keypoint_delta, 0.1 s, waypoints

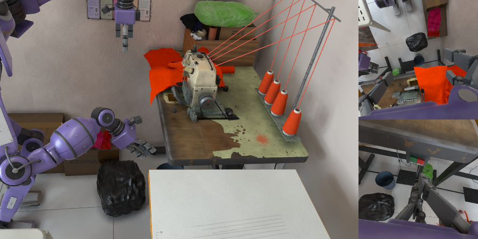R -28 955 986, 68 73 8, 12 0 -99, 0. L -164 657 1328, 0 100 0, -16 0 99, 128. Camera 1640, 7 62 79, 99 -11 0

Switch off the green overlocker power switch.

R510505501500499507502499498 L500500500
